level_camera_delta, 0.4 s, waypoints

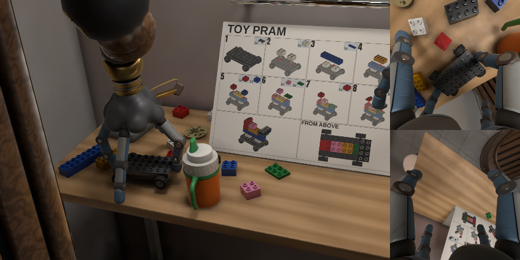R 365 496 880, 0 100 0, -78 0 62, 195, tips 0 -110 179, 109 0 179, 0 109 179, -109 0 179. L -181 670 1093, 2 100 4, 95 -1 -30, 124, tips 0 75 179, 131 0 170, 0 -68 179, -130 0 170. Base. Camera 716, -5 48 88, 99 10 0

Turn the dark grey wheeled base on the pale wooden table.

R500500500500500500500 L501500496500472500484t500494500i504500497m500509499r504500502 B499500500
